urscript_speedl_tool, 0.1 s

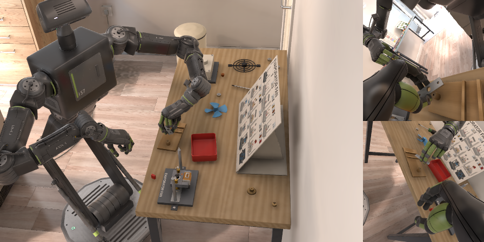R -311 1222 1254, 0 100 0, 87 0 49, 20, tips 15 29 125, 24 65 125, 6 64 125, -10 40 66, -21 39 60. L -136 1261 1408, -18 95 -26, 93 25 28, 15, tips 15 -31 124, 24 -62 126, 6 -61 126, -10 -43 56, -22 -41 51. Base. Camera 2193, -4 65 76, 100 7 0

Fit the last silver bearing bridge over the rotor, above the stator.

speedl(in_tool([0.000, 0.000, 0.000, 0.00, 0.00, 0.00]), a=5) # right
rq_move(200) # right
set_thumb([0.000, 0.000, 0.000]) # right
set_index([0.000, 0.000, 0.000]) # right
set_middle([0.000, 0.000, 0.000]) # right
set_ring([0.000, 0.000, 0.000]) # right
set_little([0.000, 0.000, 0.000]) # right
speedl(in_tool([-0.051, -0.052, -0.041, -0.15, -0.10, -0.58]), a=5) # left
rq_move(254) # left
set_thumb([0.000, 0.000, 0.000]) # left
set_index([0.000, 0.000, 0.000]) # left
set_middle([0.000, 0.000, 0.000]) # left
set_ring([0.000, 0.000, 0.000]) # left
set_little([0.000, 0.000, 0.000]) # left
set_base([0.000, 0.000, 0.00])
